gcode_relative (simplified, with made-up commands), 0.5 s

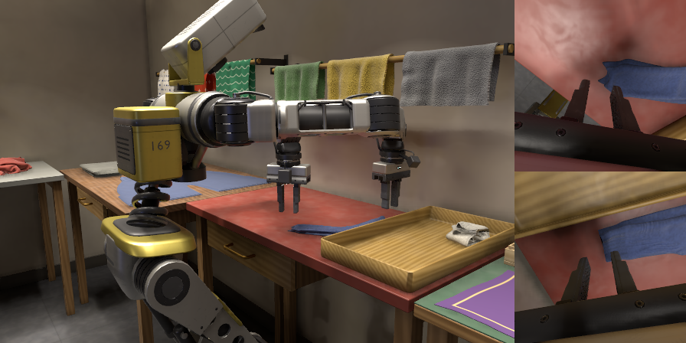R 546 -234 820, 0 0 -100, -100 -1 0, 30. L 281 -105 824, 0 0 -100, 57 -82 0, 30. Base. Camera -410 -961 1130, 56 81 -18, 82 -57 -2

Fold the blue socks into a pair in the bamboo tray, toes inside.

T1 G91 G1 X-24.8 Y6.5 Z4.3 A0.0 B0.0 C-1.3 S31.0
T2 G91 G1 X22.4 Y53.2 Z3.4 A0.0 B0.0 C12.6 S31.2
